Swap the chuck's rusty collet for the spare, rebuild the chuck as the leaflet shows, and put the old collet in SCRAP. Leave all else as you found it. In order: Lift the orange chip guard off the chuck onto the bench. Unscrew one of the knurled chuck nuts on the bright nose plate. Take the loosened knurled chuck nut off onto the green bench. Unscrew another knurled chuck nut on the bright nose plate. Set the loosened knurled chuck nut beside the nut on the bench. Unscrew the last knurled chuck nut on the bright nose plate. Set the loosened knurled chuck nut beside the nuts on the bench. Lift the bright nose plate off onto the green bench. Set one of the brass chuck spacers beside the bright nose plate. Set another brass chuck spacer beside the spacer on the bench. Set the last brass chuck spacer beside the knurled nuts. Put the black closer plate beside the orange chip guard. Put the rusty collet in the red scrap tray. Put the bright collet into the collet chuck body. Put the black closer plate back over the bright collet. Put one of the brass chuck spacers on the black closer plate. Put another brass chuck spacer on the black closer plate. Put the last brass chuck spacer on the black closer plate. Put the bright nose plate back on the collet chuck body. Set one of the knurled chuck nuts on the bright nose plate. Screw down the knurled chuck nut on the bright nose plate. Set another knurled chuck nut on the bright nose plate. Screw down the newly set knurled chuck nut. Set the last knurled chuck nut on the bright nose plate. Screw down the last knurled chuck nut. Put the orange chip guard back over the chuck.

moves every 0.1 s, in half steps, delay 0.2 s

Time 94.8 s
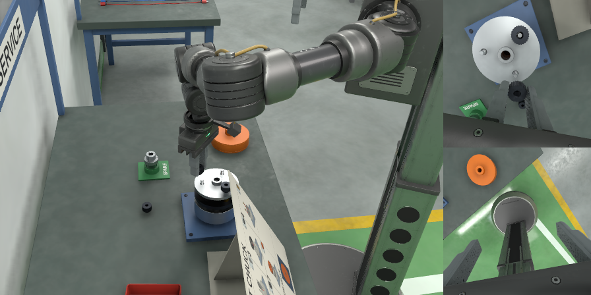C537 R557640587500600500530500595110e549568648 L490699485500600500452500412025e506608431

L450532493500592500500
L456540494499592502500
L464546496499592502500
L470552497499592502500
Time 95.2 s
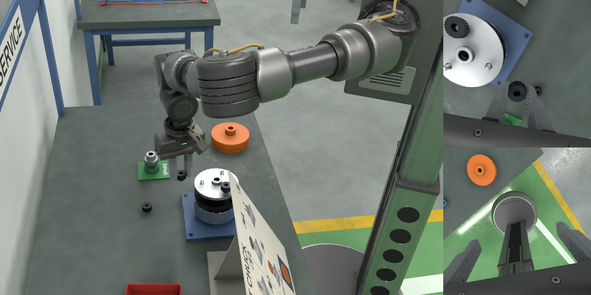C537 R557640587500600500530500595110e549568647 L478704483501600500406501465025e504608434

L475554497500592500500
L479556497502592501500
L484558497502594501500
L489560499502594501500e487520527
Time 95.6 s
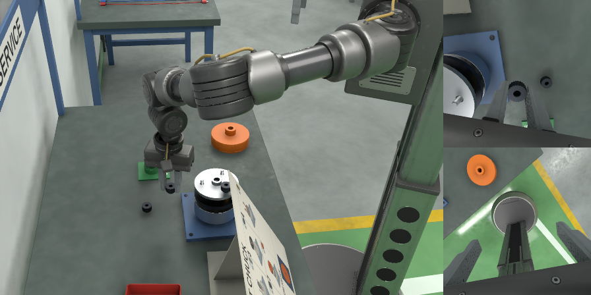C537 R557640587500600500530500595110e549568647 L472715482501600500404501528025e501613439

L492560498499592502500e490524524
L494560499499594502500e495530520
L496558500500592500500e500542513
L498554499500578500500e500536513
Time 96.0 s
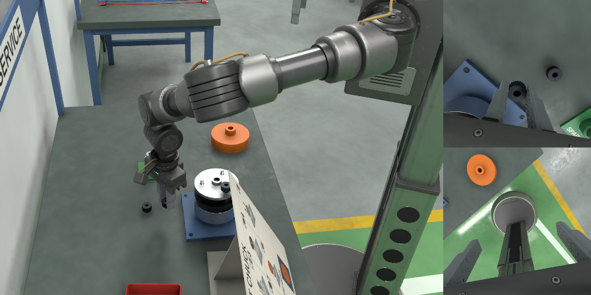C537 R557640587500600500530500595110e549568648 L470727482500600500440500580025e499618444

L500542500502552501500e499526511
L501528498501528503500e499514506
hold
L502502501500502500500
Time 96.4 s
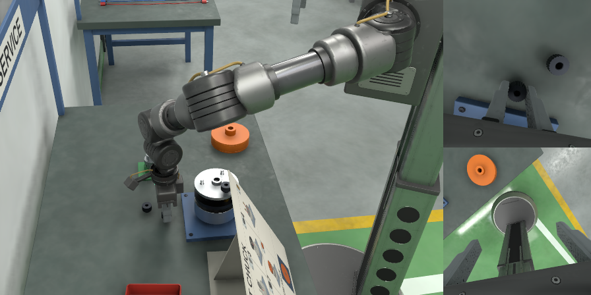C537 R557640587500600500530500595110e549568648 L469737482500600500483500599025e498625447

hold
hold
L500500500500500500514
L500500500500500500511
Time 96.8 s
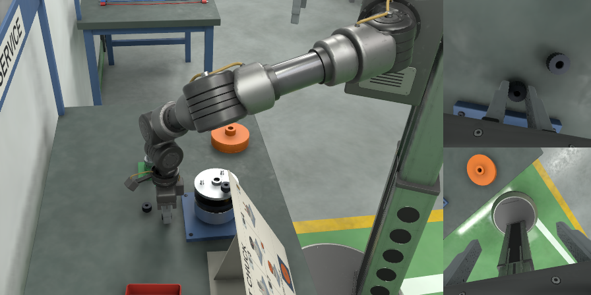C537 R557640587500600500530500595110e549568648 L470738482500600500486500599025e498626447

hold
hold
L500496500500502500500
L500472500500510500500e505490485
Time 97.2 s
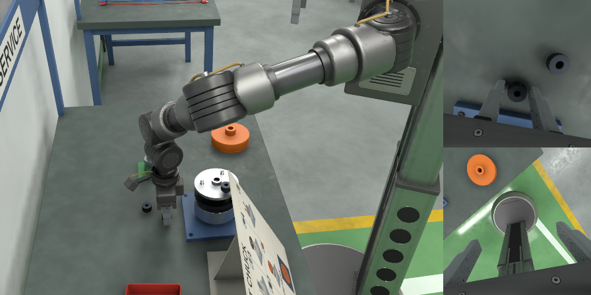C537 R557640587500600500530500595110e549568648 L469738482500600500486500599036e498626447

L500446500500524500500e507476477
L502428501500552500500e504454478
L506424501500578500500
L512424499498594499500
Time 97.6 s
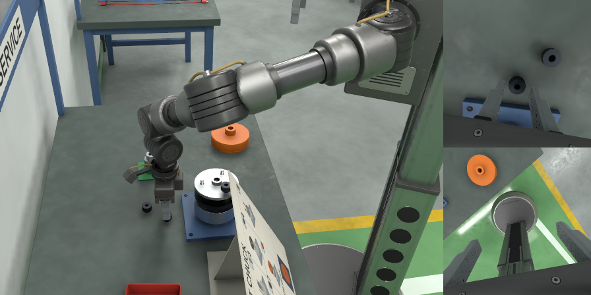C537 R557640587500600500530500595110e549568648 L469733482500600500493500600036e499623445

L516422499500596500500e511452472
L521424499500596500500
L529428496500596500500
L539434497498598499500
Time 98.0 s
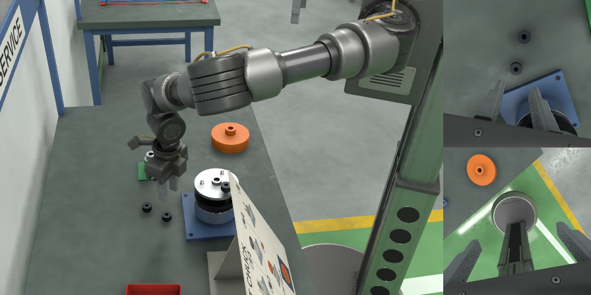C537 R557640587500600500530500595110e549568648 L472715482499600500557500582036e500612441

L551442496499598497500
L560454496499596497500e522480464
L567464495501596498500
L573478496500596500500
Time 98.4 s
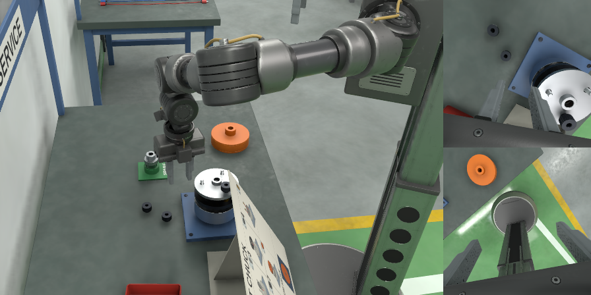C537 R557640587500600500530500595110e549568648 L480703481500600500596500529036e503604435

L576488495500596500500
L579498494498596499500
L576506495499594497500
L564516496501584498500
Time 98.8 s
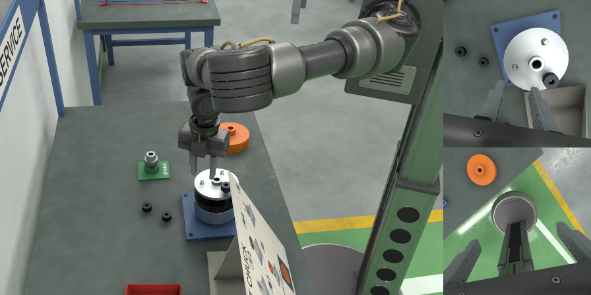C537 R557640587500600500530500595110e549568647 L495699480499600500593501463036e508602428

L548522497501568498500e504508493
L528518498500540500500e498506504
hold
hold
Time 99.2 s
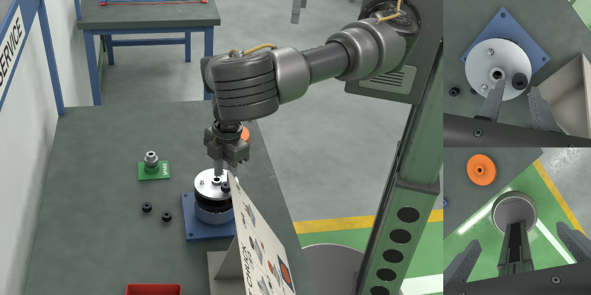C537 R557640587500600500530500595110e549568647 L506701479500600500564500423036e510604425

hold
hold
L501512498500512500500
L500524500500522500500
